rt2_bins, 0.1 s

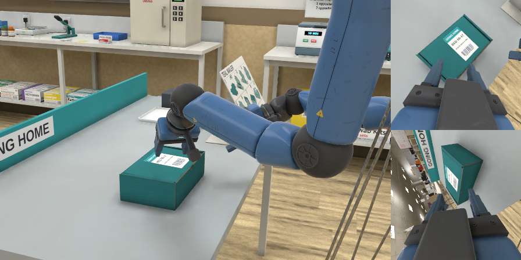R 481 -172 138, 71 52 -47, -37 -28 -88, 60. L 545 14 150, 48 -47 -74, -70 -71 0, 60. Base. Camera -19 907 546, 46 -83 -31, -87 -49 2

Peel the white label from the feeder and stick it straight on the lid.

1 128 128 128 128 128 128 92 128 128 128 128 128 128 91 128 128 128
